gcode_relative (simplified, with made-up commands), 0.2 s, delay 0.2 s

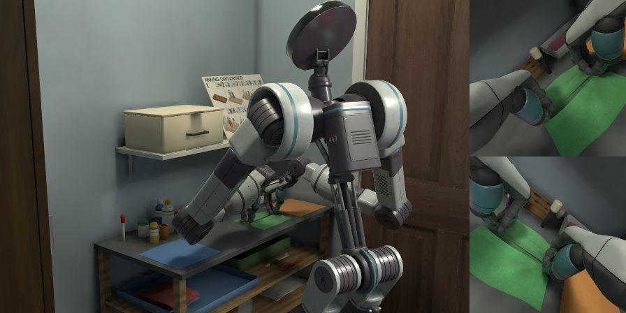R 655 -202 21, 0 -1 -100, 91 42 -1, 0, tips 26 58 149, 31 73 153, 8 62 154. L 612 -46 22, 0 0 -100, -100 -10 0, 0, tips 19 -54 150, 31 -60 154, 6 -62 152. Base. Camera -1296 1068 718, 86 -47 -19, -48 -88 0

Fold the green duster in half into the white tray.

T1 G91 G1 X-0.1 Y0.3 Z5.3
T2 G91 G1 X0.1 Y-0.3 Z5.1
